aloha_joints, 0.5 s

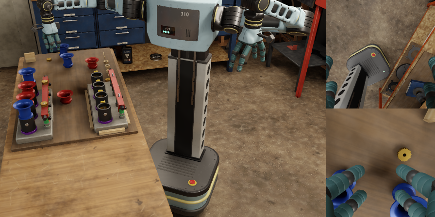R joints 100 129 -94 94 -95 94 -91, 161 -659 954, 1 1 -100, -54 -84 -2, 37, tips 18 -27 131, 19 27 131, -19 27 131, -19 -27 131. L joints 131 82 -101 117 -70 114 9, 354 352 1133, 0 0 -100, 87 -50 0, 112, tips 19 66 131, 19 -66 131, -19 -66 131, -19 66 131. Torso joints 695. Base. Camera 1593 489 1702, -79 -30 -54, -35 93 1
[2.284, 1.434, -1.754, 2.046, -1.227, 1.982, 0.154, 1.00, 0.019, 0.066, 0.131, 0.019, -0.066, 0.131, -0.019, -0.066, 0.131, -0.019, 0.066, 0.131, 1.750, 2.244, -1.645, 1.646, -1.661, 1.646, -1.591, 0.33, 0.018, -0.027, 0.131, 0.019, 0.027, 0.131, -0.019, 0.027, 0.131, -0.019, -0.027, 0.131, 0.695, 0.000, 0.000, 0.000]

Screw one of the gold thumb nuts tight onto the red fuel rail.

[2.283, 1.435, -1.755, 2.047, -1.228, 1.981, 0.154, 1.00, 0.019, 0.066, 0.131, 0.019, -0.066, 0.131, -0.019, -0.066, 0.131, -0.019, 0.066, 0.131, 1.746, 2.228, -1.728, 1.483, -1.679, 1.542, -1.758, 0.34, 0.018, -0.027, 0.131, 0.019, 0.027, 0.131, -0.019, 0.027, 0.131, -0.019, -0.027, 0.131, 0.696, 0.000, 0.000, 0.000]
